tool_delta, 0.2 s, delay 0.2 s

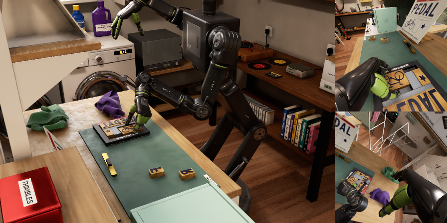R -173 390 1534, 0 100 0, -94 0 -34, 96, tips 15 -12 123, 21 106 124, 4 106 125, -13 107 122, -28 104 102. L -170 746 1366, -46 85 -26, -47 2 88, 42, tips 14 -7 124, 14 -85 125, 6 -44 66, -10 -42 57, -21 -41 52. Base. Camera 788, -1 44 90, 100 2 0

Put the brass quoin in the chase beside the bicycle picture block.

R500500500 L512496492500500500501t501500500i501499500m500501508r500502505l500501505 B500500500
